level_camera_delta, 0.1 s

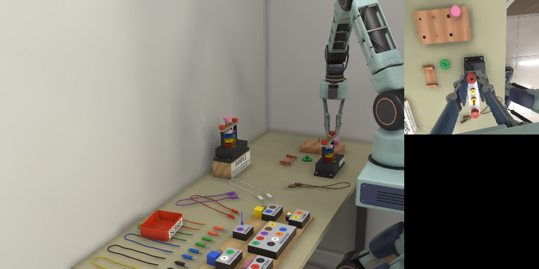R 460 549 1695, 0 100 1, 94 0 -35, 21. Base. Camera 1358, -1 31 95, 100 5 0

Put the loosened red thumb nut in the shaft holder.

R499498499500449500492
